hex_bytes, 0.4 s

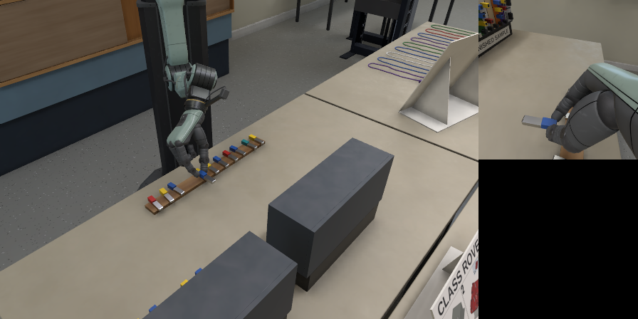R -112 680 852, 32 87 -37, -75 -1 -66, 0, tips 20 42 148, 22 69 150, 8 52 78, -14 50 69. Base. Camera 754, 0 60 80, 100 0 0

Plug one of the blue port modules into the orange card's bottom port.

C526DF94B7E180D81CFFF80080080080080080080180C7EC800800800800800800
